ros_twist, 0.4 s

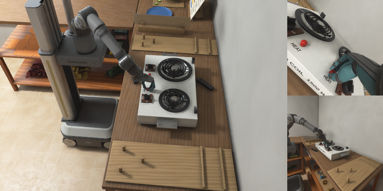R 491 -345 92, 0 0 -100, 100 0 0, 9, tips 13 28 105, 18 48 105, 4 50 105. Base. Camera 562 -1340 1140, -6 67 -74, 100 9 0

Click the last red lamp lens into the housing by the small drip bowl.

twist: {linear: {x: 0.000, y: 0.000, z: 0.000}, angular: {x: 0.00, y: 0.00, z: 0.00}}
gripper: {position: 0.010}
thumb: {thumb_x: 0.000, thumb_y: -0.022, thumb_z: 0.005}
index: {index_x: 0.001, index_y: 0.015, index_z: 0.004}
middle: {middle_x: -0.001, middle_y: 0.013, middle_z: 0.005}
cmd_vel: {linear: {x: 0.000, y: 0.000}, angular: {z: 0.000}}
